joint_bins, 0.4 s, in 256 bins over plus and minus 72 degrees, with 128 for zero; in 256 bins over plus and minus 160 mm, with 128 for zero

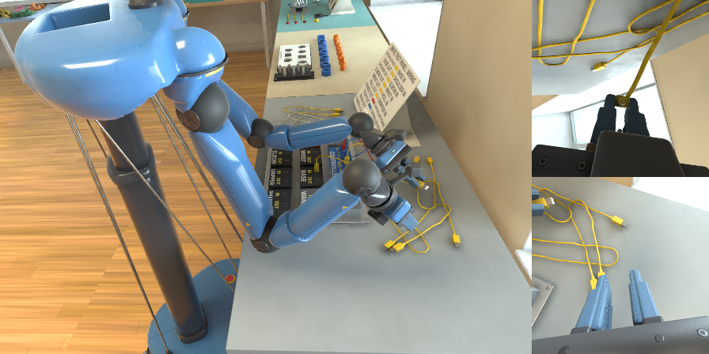R joints 43 13 129 27 -112 146, 465 -443 168, 61 2 -80, 13 -99 7, 25. L joints -39 38 70 18 -56 134, 621 -287 125, 45 -68 -58, 89 29 34, 15. Torso joints 617. Base. Camera -8 -955 807, 22 77 -60, 94 -34 -9

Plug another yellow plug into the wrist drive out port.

128 128 128 128 128 128 67 124 131 122 129 130 126 0 128 128 128 133
